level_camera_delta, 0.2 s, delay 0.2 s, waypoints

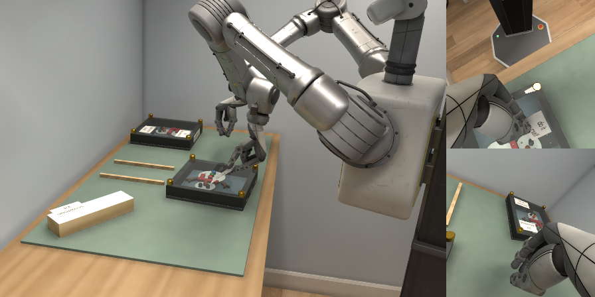R 41 516 1545, 0 100 -1, -74 1 67, 5, tips 17 40 134, 25 61 135, 7 62 136, -11 43 72. L 61 522 1250, -72 69 -2, -69 -72 10, 0, tips 17 -44 134, 18 -56 135, 7 -48 68, -11 -47 60. Base. Camera 635, 2 35 94, 100 -6 0

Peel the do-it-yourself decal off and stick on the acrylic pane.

R500500500500500500501t500500500i500500500m500500500r500500500 L508504502500500499500t501491497i501505498m500500500r500501500 B500500500
